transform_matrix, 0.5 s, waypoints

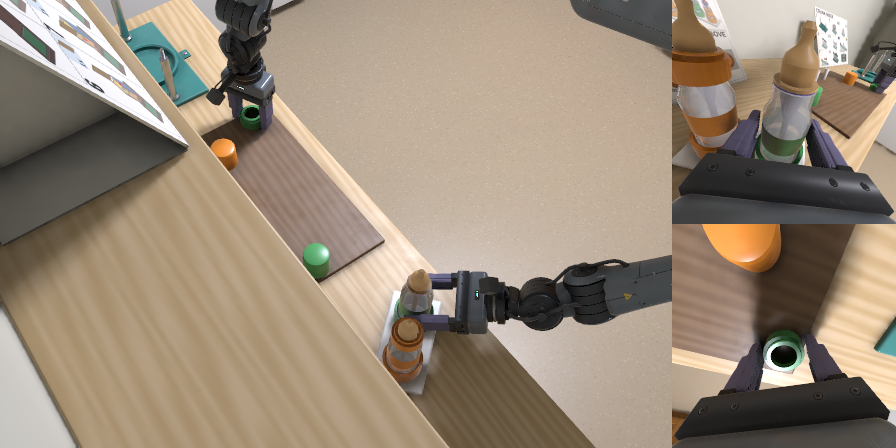R 173 -656 25, 0 0 -100, 5 -100 0, 59. L 407 -167 69, 36 -90 -24, -93 -37 -1, 65. Base. Camera 977 -1 1197, -47 -27 -84, -50 86 1
right matrix: 0.999 0.052 0.002 0.173 0.052 -0.999 -0.001 -0.656 0.002 0.001 -1.000 0.025; gripper: 0.059
left matrix: 0.085 -0.928 0.364 0.407 -0.226 -0.373 -0.900 -0.167 0.970 -0.006 -0.242 0.069; gripper: 0.065
base: 0.000 0.000 0.000

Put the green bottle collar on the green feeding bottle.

right matrix: 0.999 0.052 0.002 0.174 0.052 -0.999 -0.001 -0.654 0.001 0.001 -1.000 0.033; gripper: 0.039
left matrix: 0.085 -0.928 0.364 0.407 -0.227 -0.373 -0.900 -0.167 0.970 -0.006 -0.242 0.069; gripper: 0.043
